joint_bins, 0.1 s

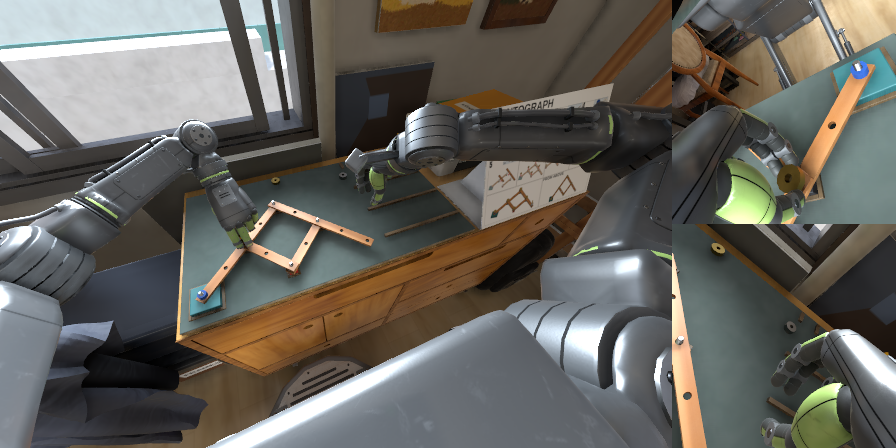R joints 115 68 -108 134 65 -73 71, 417 -239 135, 0 0 -100, 100 -1 0, 30, tips 15 24 124, 24 69 126, 6 69 125, -10 41 66, -21 39 59. L joints 81 14 -79 61 112 -110 -113, 464 69 59, 0 0 -100, 97 26 0, 19, tips 15 -29 124, 24 -64 125, 6 -62 125, -10 -43 56, -22 -41 51. Torso joints 351. Base. Head -21 51. Camera 93 -29 494, 58 -23 -78, -36 -93 0

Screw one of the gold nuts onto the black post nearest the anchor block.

128 128 128 128 128 128 128 79 128 128 128 128 128 128 128 128 128 128 128 128 128 128 128 130 129 124 130 132 132 130 14 128 132 129 128 126 128 128 126 129 128 128 128 128 128 128 128 128 128 128 128 128
